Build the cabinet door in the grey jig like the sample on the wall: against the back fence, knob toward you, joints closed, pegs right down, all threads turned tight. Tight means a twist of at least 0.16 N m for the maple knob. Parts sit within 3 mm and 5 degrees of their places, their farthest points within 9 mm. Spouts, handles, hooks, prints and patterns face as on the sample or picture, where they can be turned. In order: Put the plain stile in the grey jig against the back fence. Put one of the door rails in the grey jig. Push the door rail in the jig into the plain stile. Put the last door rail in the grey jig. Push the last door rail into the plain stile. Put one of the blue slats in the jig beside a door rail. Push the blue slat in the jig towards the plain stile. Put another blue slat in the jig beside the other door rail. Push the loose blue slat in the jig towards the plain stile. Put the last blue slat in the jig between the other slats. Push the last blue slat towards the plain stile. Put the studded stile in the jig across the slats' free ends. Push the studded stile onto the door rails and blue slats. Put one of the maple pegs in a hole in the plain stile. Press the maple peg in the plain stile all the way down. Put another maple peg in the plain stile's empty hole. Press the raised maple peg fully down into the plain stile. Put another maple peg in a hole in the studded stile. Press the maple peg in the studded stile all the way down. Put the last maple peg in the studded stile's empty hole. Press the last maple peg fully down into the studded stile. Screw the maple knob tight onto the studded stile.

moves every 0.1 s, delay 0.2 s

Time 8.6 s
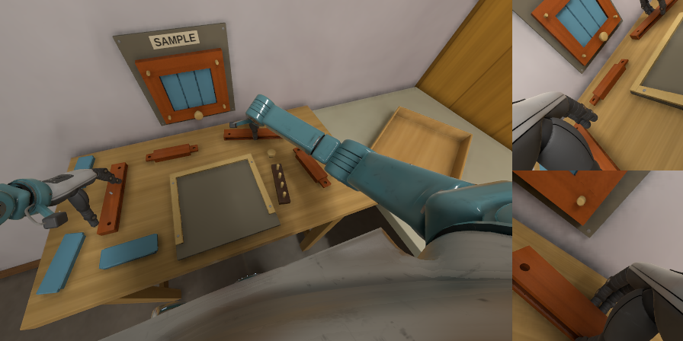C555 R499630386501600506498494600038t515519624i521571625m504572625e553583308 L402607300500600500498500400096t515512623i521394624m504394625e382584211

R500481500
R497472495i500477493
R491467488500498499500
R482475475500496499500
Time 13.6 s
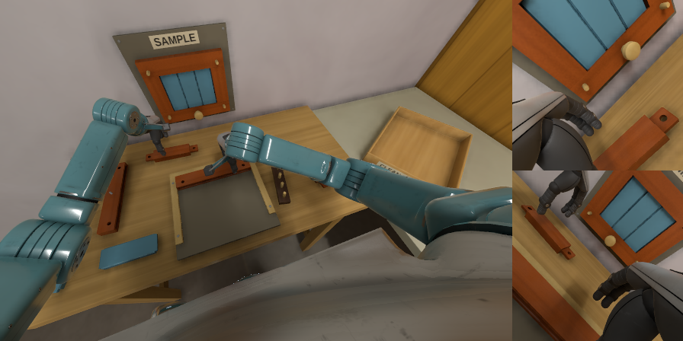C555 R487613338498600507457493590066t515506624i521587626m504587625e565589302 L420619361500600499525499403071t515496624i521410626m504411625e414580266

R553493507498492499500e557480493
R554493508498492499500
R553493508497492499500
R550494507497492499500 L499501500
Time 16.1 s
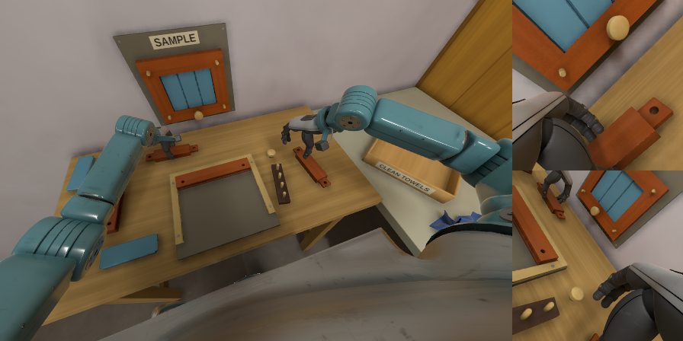C555 R530607344500600500437500578066t515506624i521587626m504587625e610566291 L420630361500600500526500404045t515483624i521421626m504425626e417582265

Li500506500
Li500506500
Li500507499
Lt500492499i500505499m500501500
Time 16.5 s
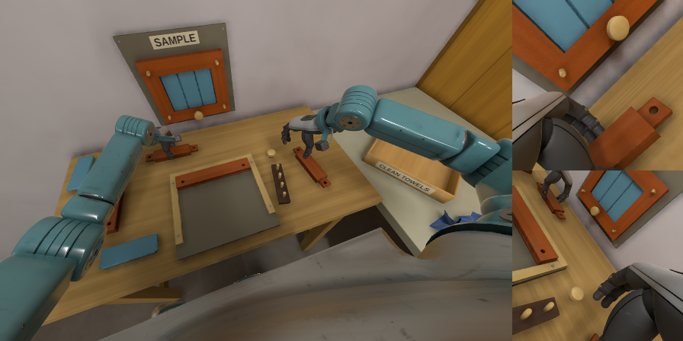C555 R530607344500600500437500578066t515506624i521587626m504587625e610566291 L420630361500600500526500404044t515485624i521427626m504425625e417582265

L500498500t501478496i500511497m500506499
L500490500t503466492i499518495m500510498
L500480499500501500500t503466490i499521493m500510497
L502471495500504500500t503466490i499524493m500512497
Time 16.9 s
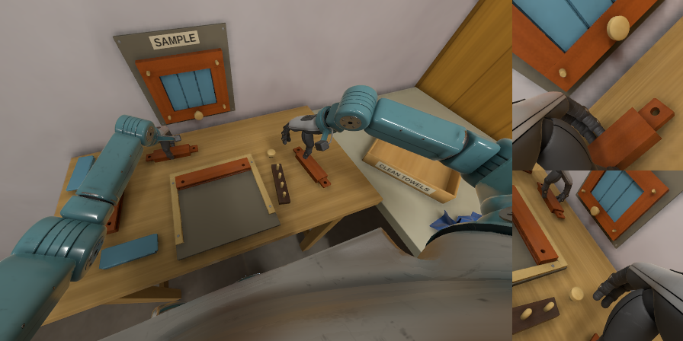C555 R530607344500600500437500578066t515506624i521587626m504587625e610566291 L420627361500600500526500404039t515481624i521428625m504427625e417582265

L505466490500508500500
L509476481500513500500
L512490475500517500500
L513499472500519500500
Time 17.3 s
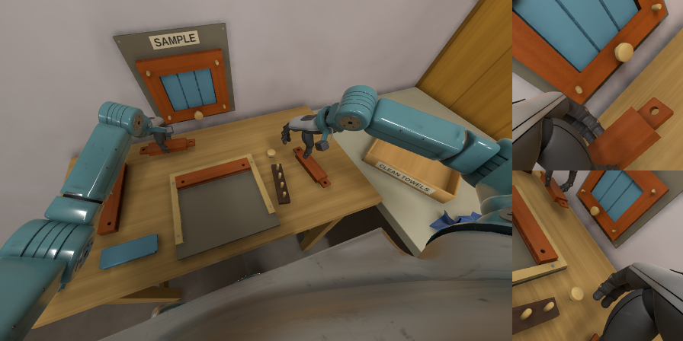C555 R530607344500600500437500578066t515506624i521587626m504587625e610566291 L422616357500600500515500401039t515482624i521428625m504427625e412583263

L514500472499520500500
L514501472499520499500
L514501472500520499500
L513501472500520500500
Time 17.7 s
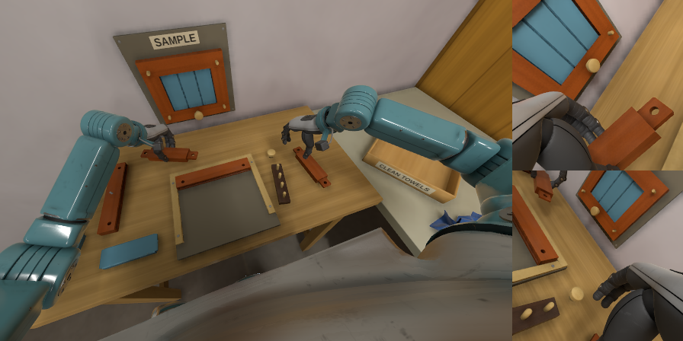C555 R530607344500600500437500578066t515506624i521587626m504587625e610566291 L428615345500600500486500401039t515482624i521428626m504427625e406587254

L513500472499519500500
L514500472499519499500
L514501472499520499500
L513500472500520500500
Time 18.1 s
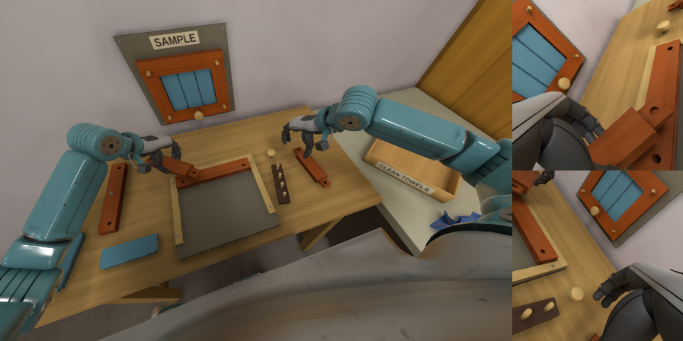C555 R530607344500600500437500578066t515506624i521587626m504587625e610566291 L435616331500600500455500411039t515482624i521428625m504427625e401589246

L513500472500519500500
L513500473499519500500
L514500472499520499500
L513500472500520499500
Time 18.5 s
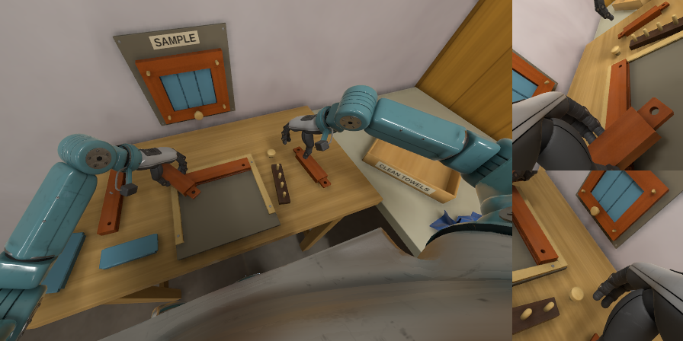C555 R530607344500600500437500578066t515506624i521587626m504587625e610566291 L440616319500600500431500428039t515482624i521428625m504427625e397589241

L513500473500519500500
L513500473499519500500
L514500472499519500500
L513503474500518500500t504465489i499523493
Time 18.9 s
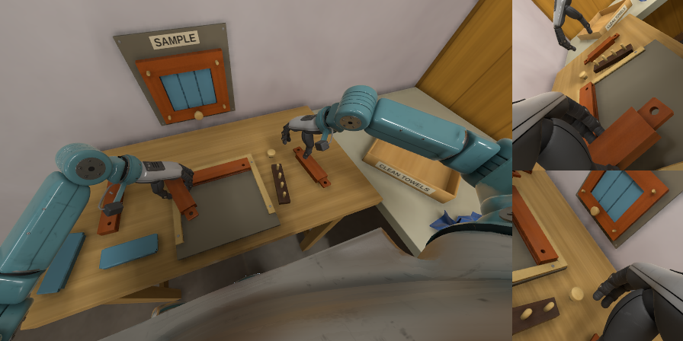C555 R530607344500600500437500578066t515506624i521587626m504587625e610566291 L446616307500600500413500451039t515482624i521428625m504427625e394589237

L511507478500516500500
L507514486499510500500
L503518494499504500500
L500513499
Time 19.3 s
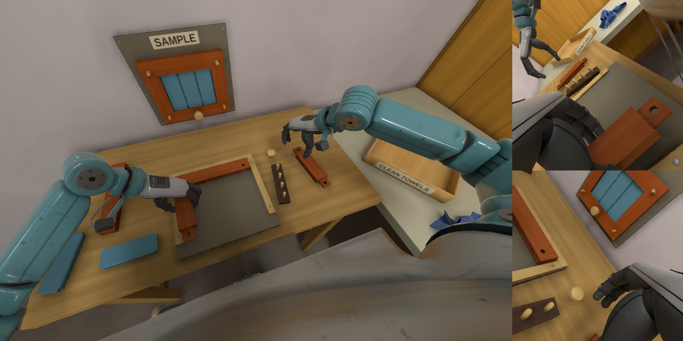C555 R530607344500600500437500578066t515506624i521587626m504587625e610566291 L450620299500600499405500468039t516482624i520428625m504428625e393590234

hold
L500500500
hold
L500500500
L500504499501501500500
L500507498503501500500
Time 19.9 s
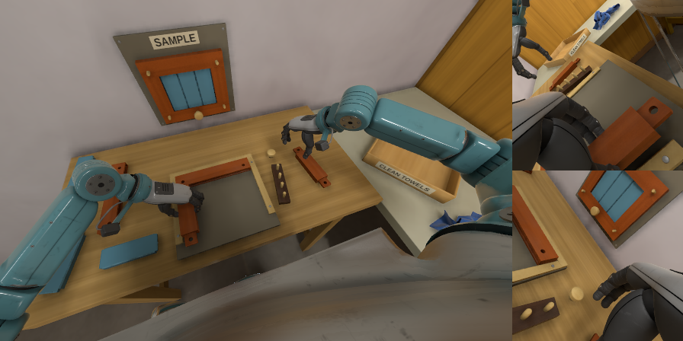C555 R530607344500600500437500578066t515506624i521587626m504587625e610566291 L450622298500600499405500468039t516482624i520428625m504428625e394591233

L500509498
L499509500
L498507502
L496503505
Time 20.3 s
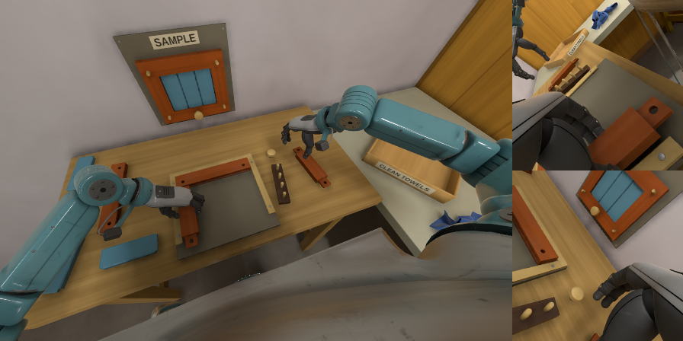C555 R530607344500600500437500578066t515506624i521587626m504587625e610566291 L450626298500600502405500469039t516482624i520428625m504428625e394592231

L495500508
L495500511
L495500511500501500500
L496500510
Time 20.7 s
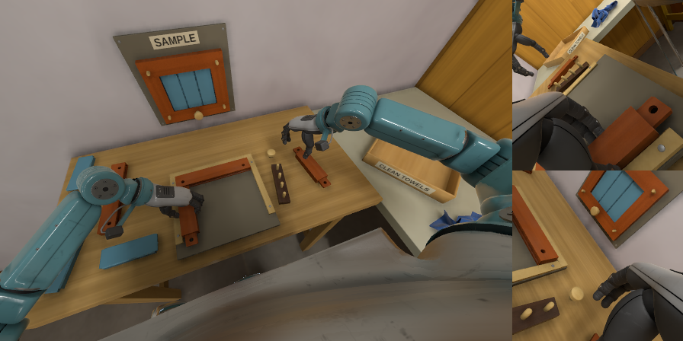C555 R530607344500600500437500578066t515506624i521587626m504587625e610566291 L448627300500600502405501469039t516481624i520428625m504427625e394591233

L496500510t501466489
hold
hold
hold
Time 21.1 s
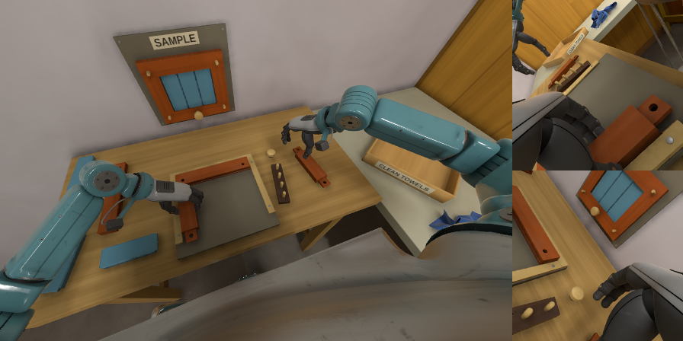C555 R530607344500600500437500578066t515506624i521587626m504587625e610566292 L448627303500600501404501471038t518481624i521428626m504428625e395591236

L497500502t498474493i499518495m500509497
L498500499t499491499i500506499m500503499
L499500499t500501500i500499500m500499500
Lt501501500i500499500m500499500
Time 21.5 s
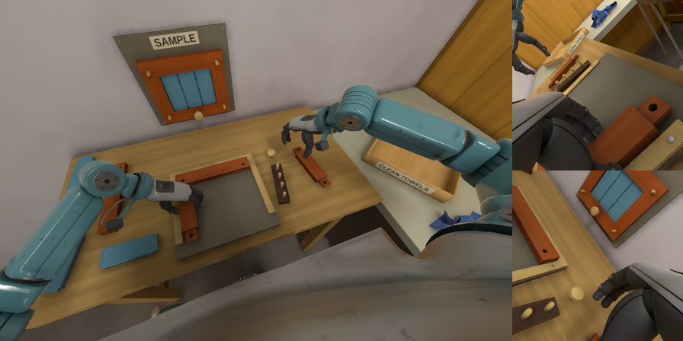C555 R530607344500600500437500578066t515506624i521587626m504587625e610566291 L448627302500600502404501471039t517481624i521427626m504427625e394591234

L499500500t501502500i500499500m500499500
L500500498t501502500i500498500m500498500
L503499491t500505500i500495500m500495500
L506498482t498507500i500490500m500490500
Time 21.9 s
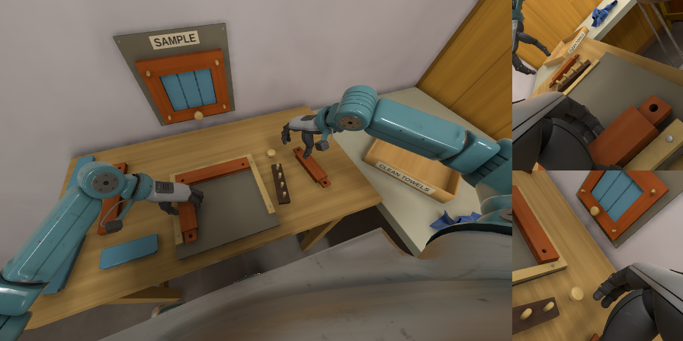C555 R530607344500600500437500578066t515506624i521587626m504587625e610566291 L447627302500600502405501470044t518484624i521425626m504425625e394591234

L508498474i500493500m500493500
L510498470t498503500
L511498468
L510498468t499500500
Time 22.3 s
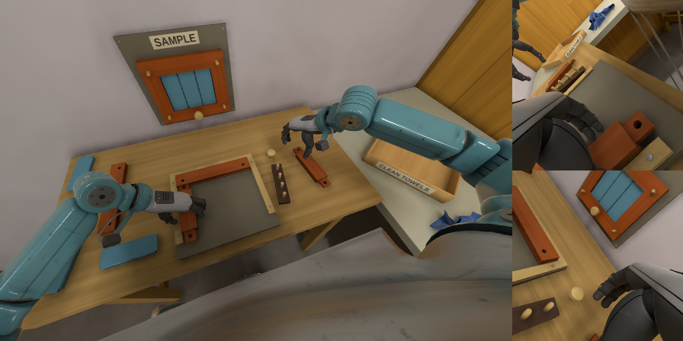C555 R530607344500600500437500578066t515506624i521587626m504587625e610566291 L451626292500600502405501470059t517490624i521416626m504416625e392592227

L504498472499498500500t499499500
L496499477499497500500
L486501486499495500500
L481502495498494499500
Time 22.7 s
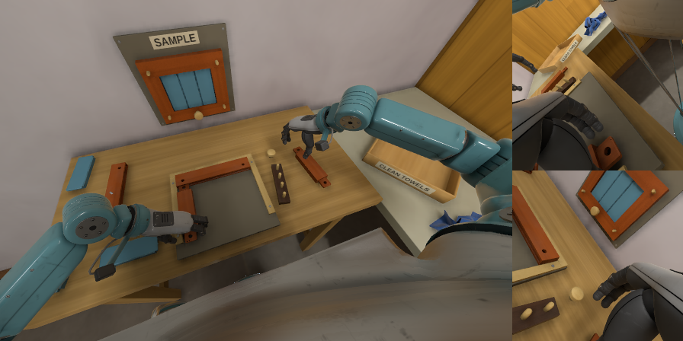C555 R530607344500600500437500578066t515506624i521587626m504587625e610566291 L452625280500600502405500468058t515490624i521416626m504416625e389591217

L484501504
L490501510
L494501512
L494500513
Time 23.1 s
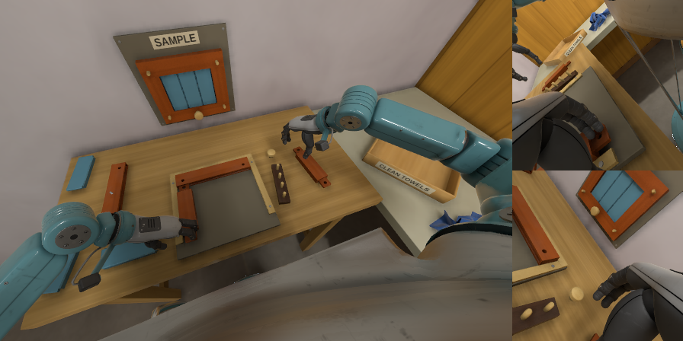C555 R530607344500600500437500578066t515506624i521587626m504587625e610566291 L446625280501600500407501463058t515490624i521416626m505416625e386588214

L492501516
L491501518501498501500
L490501518
L491501517m496501501
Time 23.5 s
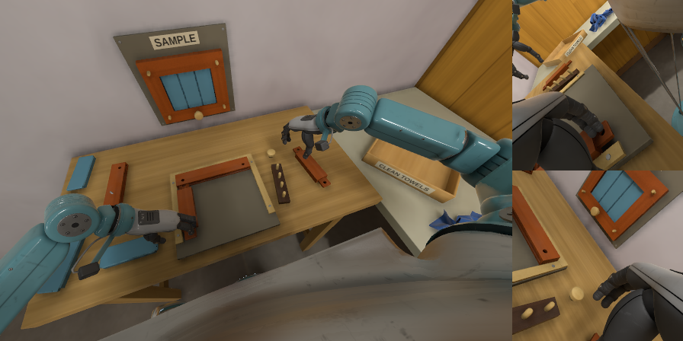C555 R530607344500600500437500578066t515506624i521587626m504587625e610566292 L444625284501600499407501464058t515490624i521416626m508416625e386588218

L493501514m495502501
hold
L495501507m494503500
Lm493503500
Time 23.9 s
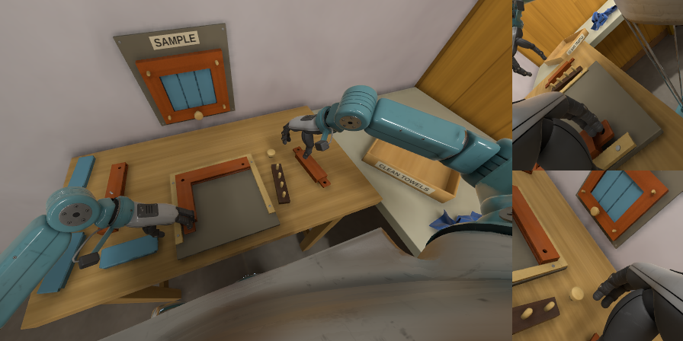C555 R530607344500600500437500578066t515506624i521587626m504587625e610566292 L443625287501600499406501465059t515490624i521416626m508415625e386588220

R500501501t500498500i500502500m500503500 L496501506t500504500i500497500m493500500
R501502501499497500500i500503500 L499501502t500509500i500492500m491494500
R502503502499493500500 L502501497t500508500m492493500
R505503502500488500500 L503501493m491492500
R508504501500485500500 L503499491m494492500
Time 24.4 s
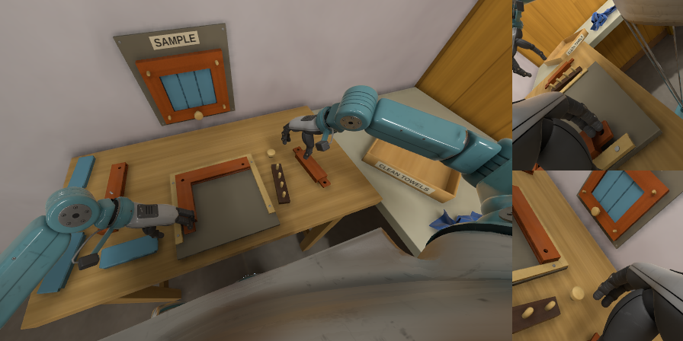C555 R531608344500600500434500575070t515504624i522590626m504589625e611565291 L444625285501600500407501464070t515496625i521410626m503413625e386588218

R509504501500483500500 L503491492m495493500
R509504501500481500500 L502482494500498500500m501497500
R509504501500481500500 L495477499500495500500m505501500
R509504501500481500500 L488477504500490500500m506503500
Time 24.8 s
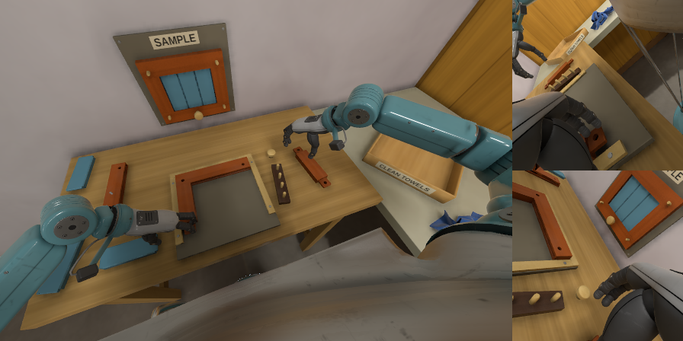C555 R534609344500600500419500559071t515504624i522590626m504590625e613561290 L445623282500600500407501463076t515498625i521409626m497405625e385587216

R509505501500481500500 L481484508500485500500m505503500
R509505501500480500500 L476491510499482500500
R509505501500480500500 L475495511499481500500
R509504501500481500500 L475496511500480500500
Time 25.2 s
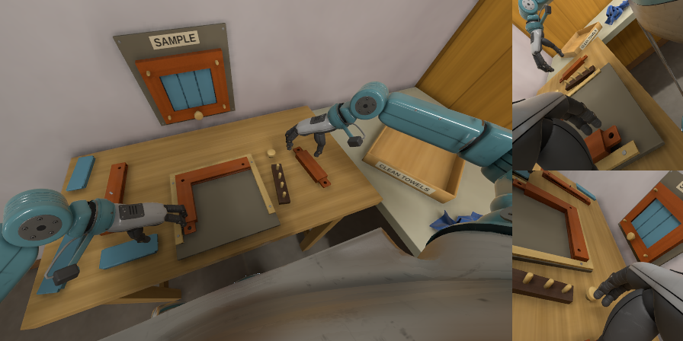C555 R538611344500600500406500534071t515504624i522590626m504590625e613561290 L439615284500600500415500447075t515498624i521408626m503408625e381583213

R509504501500481500500 L475495511501480500500e497497490
R510504500500480500500 L475495510500481500500
R509505500500480500500 L475495510500481500500
R509505501500481499500 L475495511500480500500
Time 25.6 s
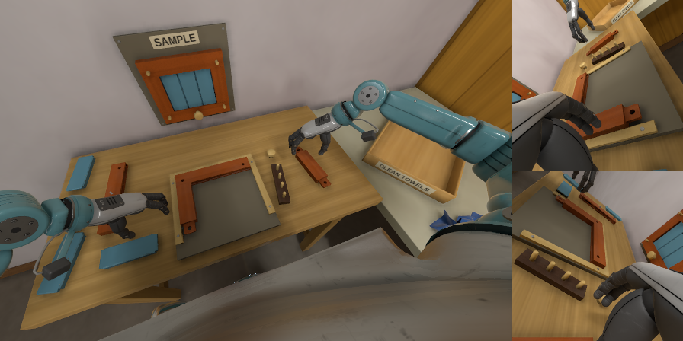C555 R542612344500600500400500505071t515504624i522590626m504590625e611563292 L428612289501600500434501425075t515498624i521408626m504408625e380581209

R509505501500481499500 L475495511500480501500
R509504501500481500500 L475495511500481501500
R509505501500482500500 L475495510500481500500
R508507501500484500500 L475495510500481500500
